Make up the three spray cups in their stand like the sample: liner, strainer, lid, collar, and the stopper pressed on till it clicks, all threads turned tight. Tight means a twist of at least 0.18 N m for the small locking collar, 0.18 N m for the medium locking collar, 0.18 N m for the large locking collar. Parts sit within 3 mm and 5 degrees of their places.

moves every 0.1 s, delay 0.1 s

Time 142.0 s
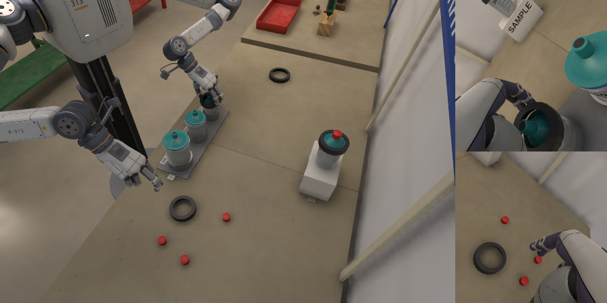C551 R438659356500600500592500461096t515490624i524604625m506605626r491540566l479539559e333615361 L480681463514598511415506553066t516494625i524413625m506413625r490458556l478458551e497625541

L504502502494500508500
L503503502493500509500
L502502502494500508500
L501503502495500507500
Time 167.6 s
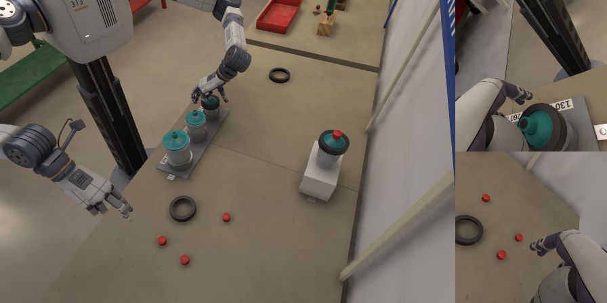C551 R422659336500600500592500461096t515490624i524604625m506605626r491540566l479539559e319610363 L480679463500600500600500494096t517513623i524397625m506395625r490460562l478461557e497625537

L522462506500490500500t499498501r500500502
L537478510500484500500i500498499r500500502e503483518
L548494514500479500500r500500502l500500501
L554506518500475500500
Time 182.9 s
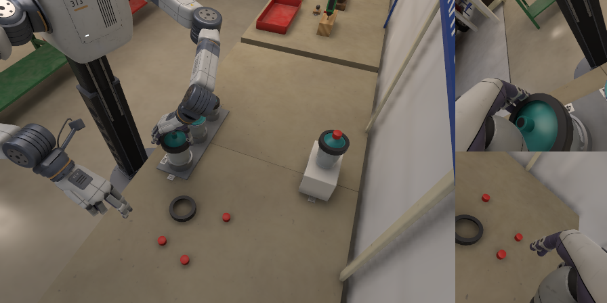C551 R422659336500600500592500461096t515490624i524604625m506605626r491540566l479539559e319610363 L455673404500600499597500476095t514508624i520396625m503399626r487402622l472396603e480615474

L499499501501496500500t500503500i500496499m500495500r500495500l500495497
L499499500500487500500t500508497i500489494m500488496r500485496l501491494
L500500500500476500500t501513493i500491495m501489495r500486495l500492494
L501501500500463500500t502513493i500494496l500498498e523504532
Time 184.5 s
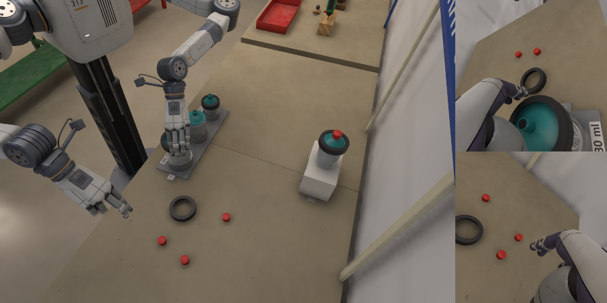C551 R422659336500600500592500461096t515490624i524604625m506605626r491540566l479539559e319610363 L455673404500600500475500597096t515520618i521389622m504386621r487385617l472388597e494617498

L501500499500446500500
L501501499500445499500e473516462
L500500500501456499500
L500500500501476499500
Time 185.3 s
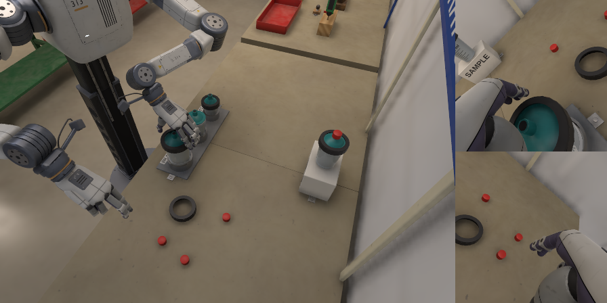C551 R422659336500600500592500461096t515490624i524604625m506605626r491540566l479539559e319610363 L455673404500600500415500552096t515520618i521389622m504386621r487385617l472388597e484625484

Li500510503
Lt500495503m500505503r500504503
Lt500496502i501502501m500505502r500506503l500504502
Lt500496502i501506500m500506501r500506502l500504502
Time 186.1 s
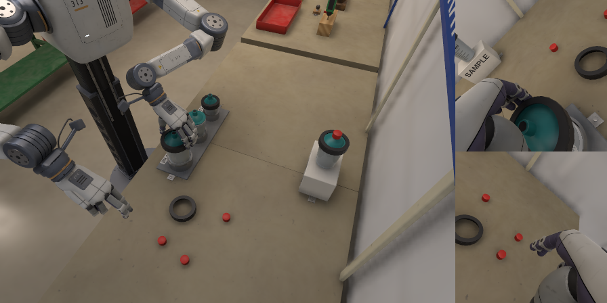C551 R422659336500600500592500461096t515490624i524604625m506605626r491540566l479539559e319610363 L455673403500600500415500553096t515512623i521398625m504400625r488399622l472398604e484625484

L500500500m500505500r500505500
Lt500493502i500504501m500502500r500505500l500497498
Lt500475505i499513503m500506501
Lt501459504i499522503m500511501l500498499
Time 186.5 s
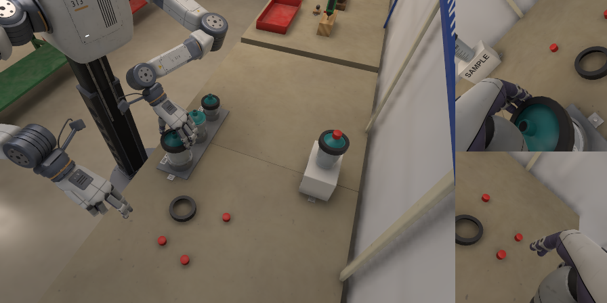C551 R422659336500600500592500461096t515490624i524604625m506605626r491540566l479539559e319610363 L455673403500600500415500553095t516511623i521400626m504401625r488405622l472396602e484625484

Lt501455502i499525502m500514500
Lt501454501i499528501m500517499r500503500
L501504500t500455501l500502501
L502507500500502500500
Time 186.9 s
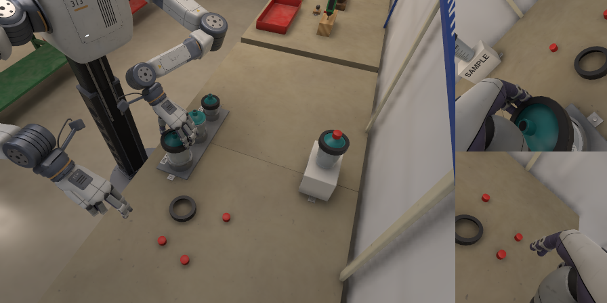C551 R422659336500600500592500461096t515490624i524604625m506605626r491540566l479539559e319610363 L455673403500600500415500553092t516509624i521402626m503402625r488406622l472396602e484625484

L501509501500513499500t500454501i499526501m501516499r500506500
L501510501500528499500l500499499
L501510501500542500500e522489529
L501510501500550500500e523485532
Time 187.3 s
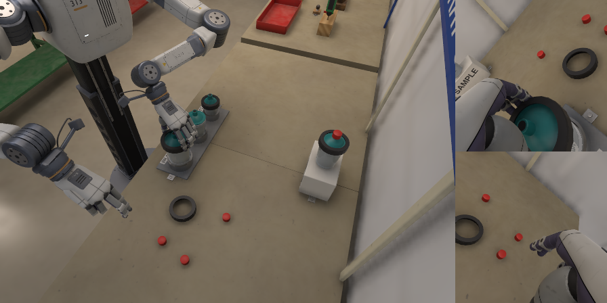C551 R422659337500600500592500461096t515490624i524604625m506605626r491540566l479539559e319610363 L455673403500600500436500577092t515510624i521402626m504403625r487408621l472396602e489622490

L501510501500553500500e521483531
L501510501500553500500t501452501i499525501m501514500l500499499e516482524
L501510502500550500500e513475515
L501510502500544500500
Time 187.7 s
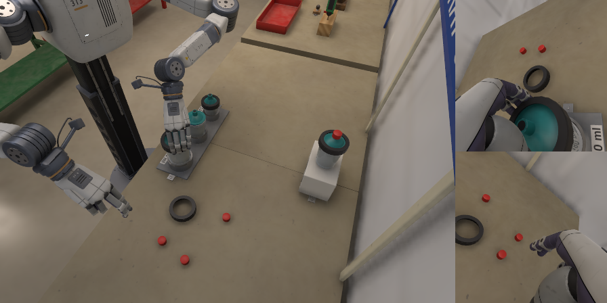C551 R422658337500600500592500461096t515490624i524604625m506605626r491540566l479539559e319610363 L454673403500600501502499600092t515510624i521402626m504402625r487408621l472395601e496612499

L502510501500541500500
L502510501500539501500
L502509501500538501500
L502509500500539500500e492524494
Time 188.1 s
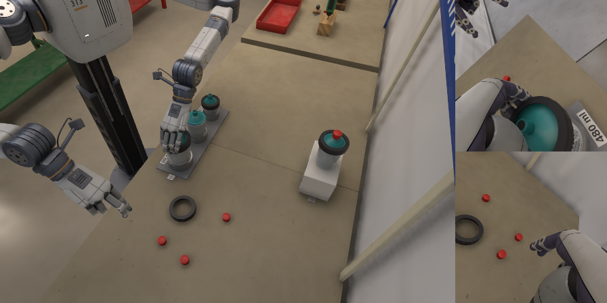C551 R422658337500600500592500461096t515490624i524604625m506605626r491540566l479539559e319610363 L454673403500600501553499585092t516510624i522402626m504402625r487408621l472395601e496608498

L502510500500543500500e485537487
L502510501500548501500
L502510501500552501500
L502510501501554501500
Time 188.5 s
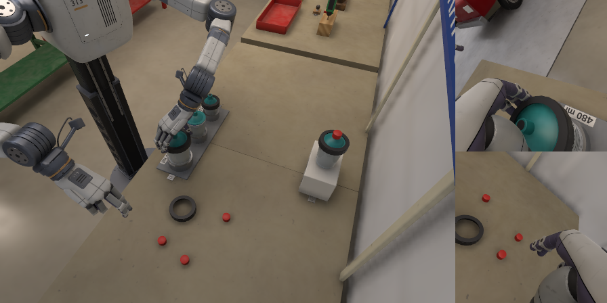C551 R422658337500600500592500461096t515490624i524604625m506605626r491540566l479539559e319610363 L454673404501600500596499530092t516509624i522402626m504402625r487408621l472395601e490618489

L502510500501555501500
L501509500501549501500e468495457
L501509500500531501500
hold
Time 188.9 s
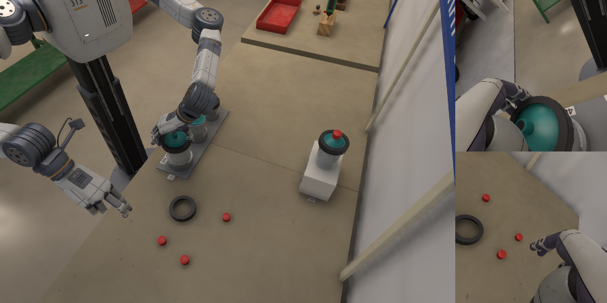C551 R422659337500600500592500461096t515490624i524604625m506605626r491540566l479539559e319610363 L454674404500600499597500477092t517510624i522402626m504402625r487408621l472395601e480616474

hold
hold
L501504499t500457502i499523501m500513500
L501500499501500500500t500481503i499510501m500506500r500502500
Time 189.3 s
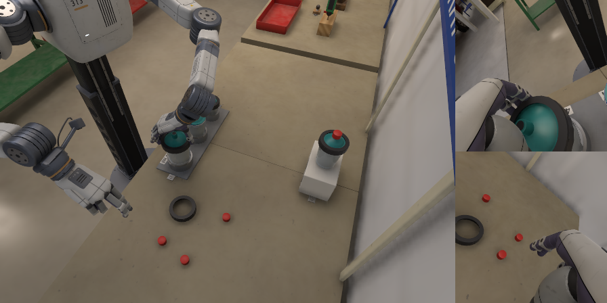C551 R422658337500600500592500461096t515490624i524604625m506605626r491540566l479539559e319610363 L454673404500600499597499476092t516510624i522402626m504402625r487408621l472395601e479616474

L501500499501499500500t500501500i500499500m500499500r500499500
L501501500501496501500t500502499i500497500m500497500r500497500l500497498
L500500501500487501500t500504499i500496500m500496500r500495500l500495497
L500500501500476500500t500509495i500487495m500485496r500482497l500488492
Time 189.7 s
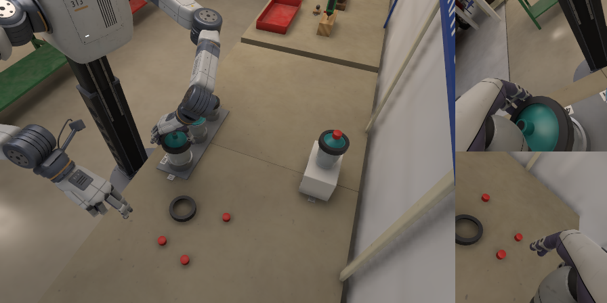C551 R422659336500600500592500461096t515490624i524604625m506605626r491540566l479539559e319610363 L454673404500600500598500483096t516513623i522398625m504399625r487405621l471392599e481616475

L501500500500463500500t499513492i500488494m500486495r500481496l500491493e523504532
L501501500500453500500t499506496m500490496r500486496l500496497
L501501500500447500500t499500500i499497498m500497499l500503503
L500500500499446501500t499497502e524495540
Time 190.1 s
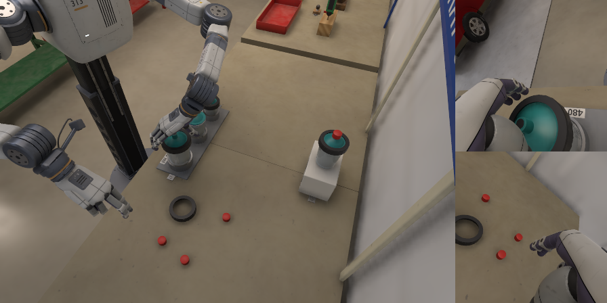C551 R422659336500600500592500461096t515490624i524604625m506605626r491540566l479539559e319610363 L455674404501600501587499549096t515521619i521386620m504385621r487386617l471386595e490618490

L500499499499450501500
L499499500499455500500t500500499
L499499499499458500500e508493516
L499500500499459500500
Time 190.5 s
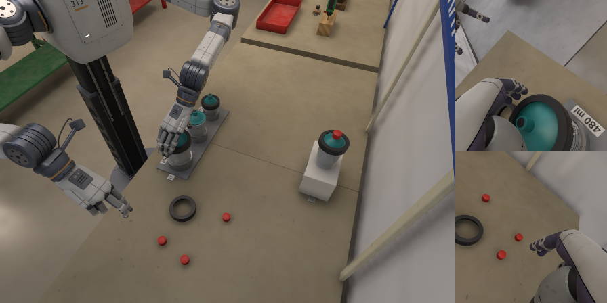C551 R422659336500600500592500461096t515490624i524604625m506605626r491540566l479539559e319610363 L455673404501600501548499587096t515520619i521386620m504385621r487386617l471388597e496613500

L500500500500460501500
L501501500500457500500
L501500499500453500500
L500500498499450500500
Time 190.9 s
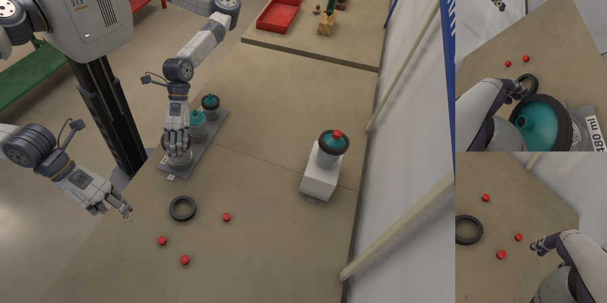C551 R422659336500600500592500461096t515490624i524604625m506605626r491540566l479539559e319610363 L455673404500600500484500599096t515520618i521386620m504385621r487385617l471388597e495617500

L501500499500447500500
L501500499500446499500e478518468
L500500500500445499500
L500500500500456499500
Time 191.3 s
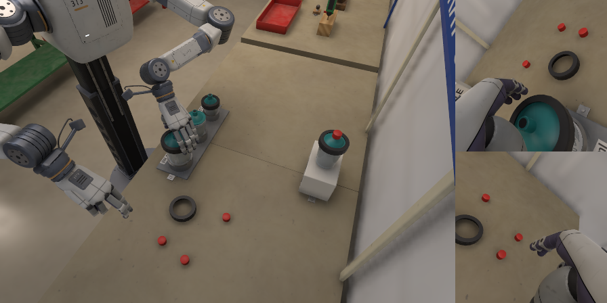C551 R422659336500600500592500461096t515490624i524604625m506605626r491540566l479539559e319610363 L455673403500600499428500569096t515520618i521386620m504385621r487385617l471388597e487625489

L500500501501476500500
hold
L501501501501498500500
hold
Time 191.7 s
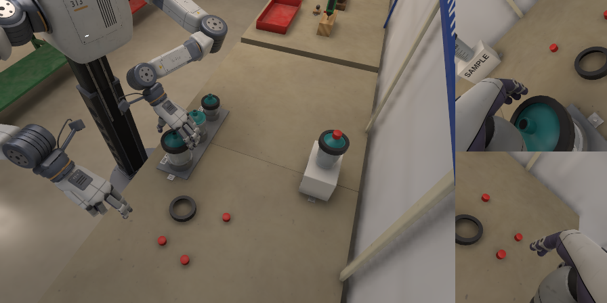C551 R422659336500600500592500461096t515490624i524604625m506605626r491540566l479539559e319610363 L455673404500600500415500552096t515520618i521386620m504385621r487385617l471388597e483627485

hold
hold
hold
Lt500495503i500505503m500506503r501504503l500504503
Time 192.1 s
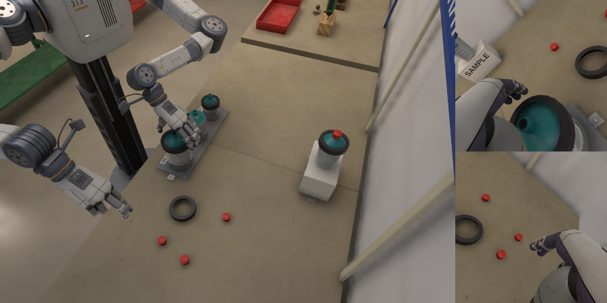C551 R422659336500600500592500461096t515490624i524604625m506605626r491540566l479539559e319610363 L455673404500600500415500552096t515520618i521386620m504385621r487385617l471388597e483627485

hold
Lt500495503i500505503m500506503r500505503l501507505
Lt500495502i500505503m500505502r500506502l501507504
Lt500496502i500505502m500505501r500506502l500506504
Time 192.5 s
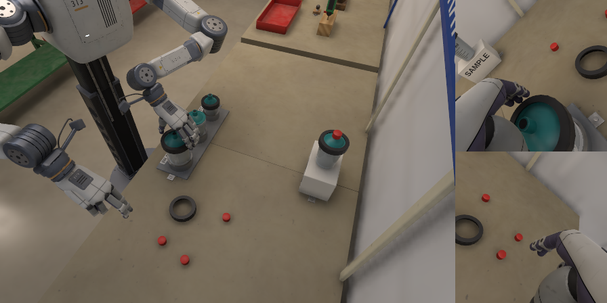C551 R422659336500600500592500461096t515490624i524604625m506605626r491540566l479539559e319610363 L455673404500600500415500552096t515515622i521392623m504393625r488391621l472395602e483627485

Lt500495502i500506502m500505501r500505501
Li500506501m500506500r500506500l500501500
Lt500501500i500498500m500505500l500503501
Lm500505500r500505500l500499500
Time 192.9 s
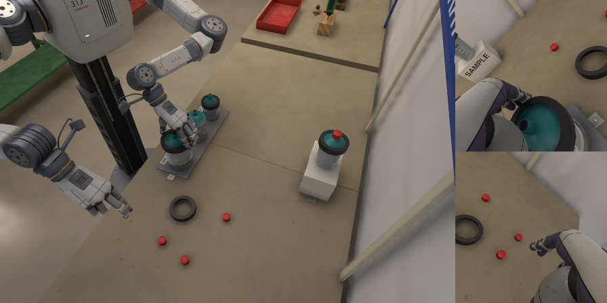C551 R422659336500600500592500461096t515490624i524604625m506605626r491540566l479539559e319610363 L455673404500600500415500552096t515514623i521399626m504400625r488399621l472399604e483627485

Lm500505500r500505500l500497499
Lt500499500m500505500r500506500
Lt500491503i500502501m500502501r500502500l501504502
Lt500474505i500511502m500506500l501507504
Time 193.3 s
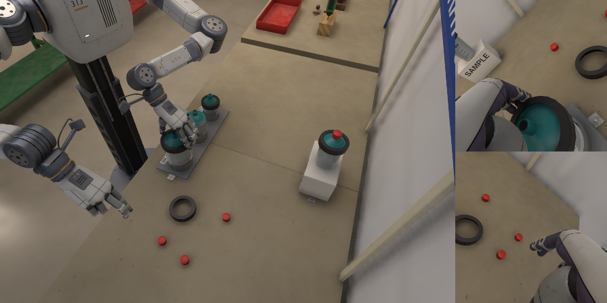C551 R422659336500600500592500461096t515490624i524604625m506605626r491540566l479539559e319610363 L455673404500600500415500552096t515513623i521398625m504402625r488405621l472398603e483627485

Lt501458504i500520504m500512500
L500502500t501454502i499522503m500515499
L501505499t501453501i499525503m501518499r500502500l500502501
L501508499500507499500t501454501m501519499r500503500e504498504
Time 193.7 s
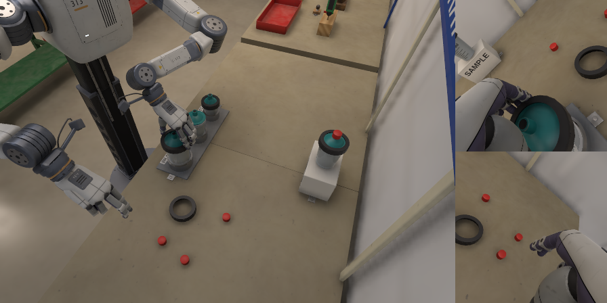C551 R422659336500600500592500461096t515490624i524604625m506605626r491540566l479539559e319610363 L455673404499600500415500553093t515509624i521400626m503402625r488405621l473405607e483627484

L501509499500521499500e512494514
L501509499500535500500e519490524
L501509500500546500500t503453501r500506500e523487531
L501509500500552500500e522486532
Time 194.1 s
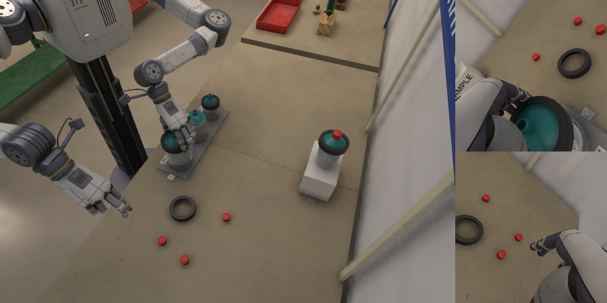C551 R422658337500600500592500461096t515490624i524604625m506605626r491540566l479539559e319610363 L455674403499600500443500582093t514509624i521400626m503402625r488407621l473405607e489622492

L500509500500554499500e519483528
L500509500500552500500t503453501r500500501e515479519
L500509501500547500500e511475510
L500509501500543500500r500503500
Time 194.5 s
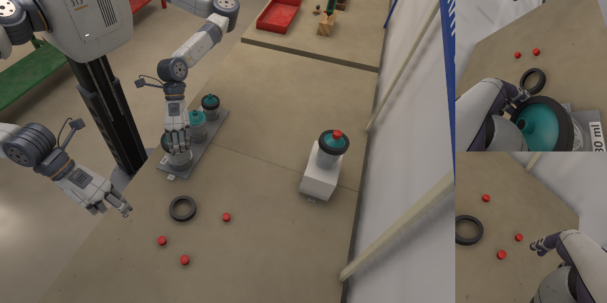C551 R422659337500600500592500461096t515490624i524604625m506605626r491540566l479539559e319610363 L455674403500600500509500600093t514509624i521400626m503402625r487407622l473405607e496613499

L501509500500540500500r500505500
L501509500500539501500
L501509501500539501500i498524502r500502500
L501509501500542500500e489524488
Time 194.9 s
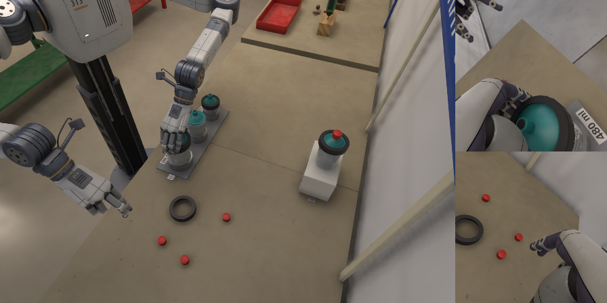C551 R422658337500600500592500461096t515490624i524604625m506605626r491540566l479539559e319610363 L454674403500600500559500581093t516509624i521400626m503402625r487408622l473405607e495611497

L501509501500545500500
L501509501501549501500
L501509501501552501500
L501509501501554501500t499454501r501502500
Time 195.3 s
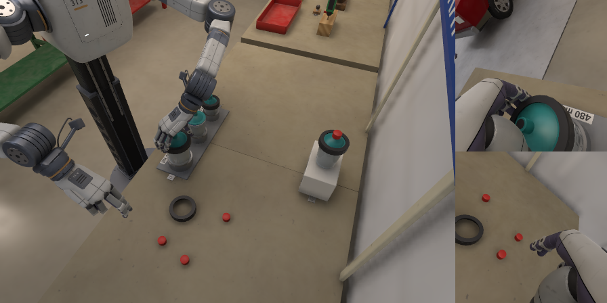C551 R422658337500600500592500461096t515490624i524604625m506605626r491540566l479539559e319610363 L454674403501600500596499529093t517509624i520400626m503402625r487408622l473405607e488617486

L501509501500554500500e467498453
L501508501500541500500e474495466
L501508501501520501500
hold
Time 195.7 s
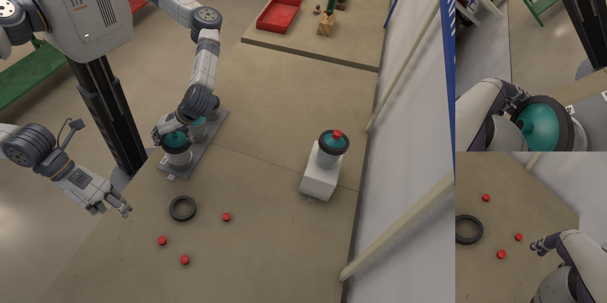C551 R422659336500600500592500461096t515490624i524604625m506605626r491540566l479539559e319610363 L454674404500600499597500476093t516509624i520401626m503402625r487408622l473405607e480615473

L501508500501501500500
Lt498454501m502518499
L501508500
L501507500t498470503i499515502m501512500r500501500
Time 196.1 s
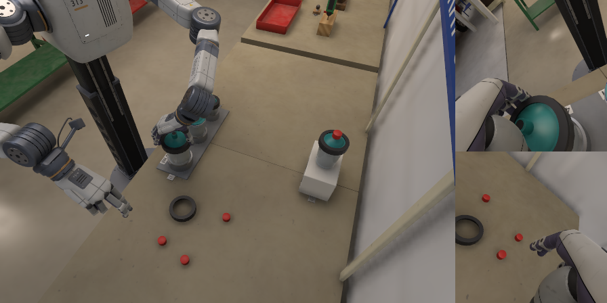C551 R422658337500600500592500461096t515490624i524604625m506605626r491540566l479539559e319610363 L454674404501600499597499475093t515509624i521401626m503402625r488408622l473405607e479615473

L501503500t500493502i500504501m500503501
L501500500t501502499i500499500m500499500r500499500l500499499
L501499500501499500500t501503498i500497499m500496500r500496500l500497499
L501500500500495500500t500506497i500493498m500491500r500490500l500492496
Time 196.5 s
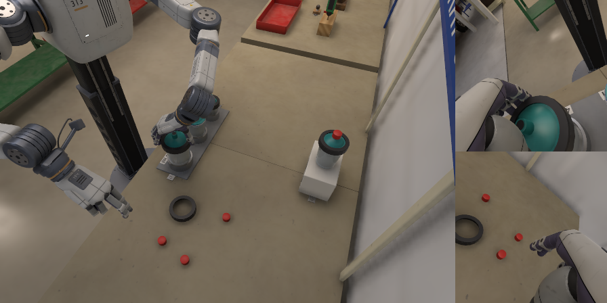C551 R422659336500600500592500461096t515490624i524604625m506605626r491540566l479539559e319610363 L454674404500600500597500476096t516512623i521398625m503400625r487406622l473406607e479615473

L500500500500485501500t500512493i500486493m500483495r500480496l499482489
L500500500500473500500t499509495i500489494m501488495r500482495
L501500500500460500500t499502499i500495497r500489496e525504535
L501500500499451500500t500498501i500497497l499496497
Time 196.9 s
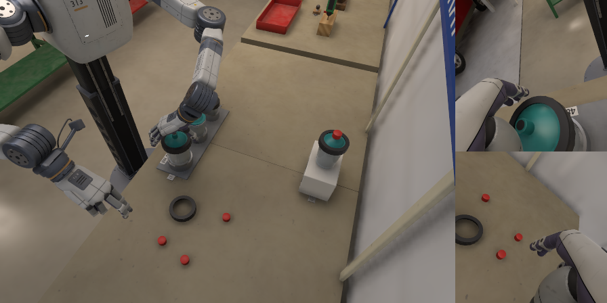C551 R422659336500600500592500461096t515490624i524604625m506605626r491540566l479539559e319610363 L454674403501600501600499509096t515522618i521389622m504385621r487386617l473392599e485616481

L501500500499446500500t500498501i500496497l499496497e528496544
L500500500499447500500i500496497
L500499499499453501500
L499499499499458501500
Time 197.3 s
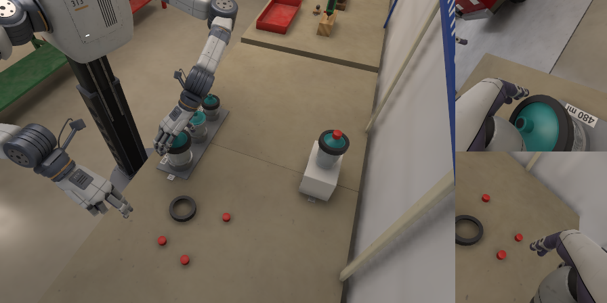C551 R422659336500600500592500461096t515490624i524604625m506605626r491540566l479539559e319610363 L455674403501600500570499571096t515520619i521389622m504385620r487385617l472390598e494614496

L499500499500461501500
L500500500500461500500
L500501500500461500500e501502504
L501500500500458500500
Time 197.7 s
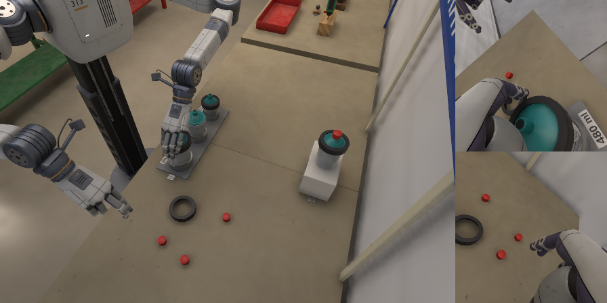C551 R422659336500600500592500461096t515490624i524604625m506605626r491540566l479539559e319610363 L455674403500600500524499597096t515520619i520389622m504385620r487385617l472389598e496611500

L501500500500454500500l500499499
L501499499499450500500
L501500499499447500500e484520477
L501500499500446500500i501496497
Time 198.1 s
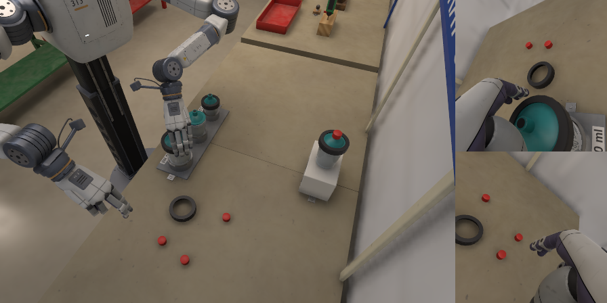C551 R422659336500600500592500461096t515490624i524604625m506605626r491540566l479539559e319610363 L455674403499600500451500587096t515520619i520389622m504385620r487385617l473391599e493618495

L501500499501445499500i501496497l499497498
L500500500501454499500e475513467
L500500500501474499500i500496497
L501500501501491499500i500496497
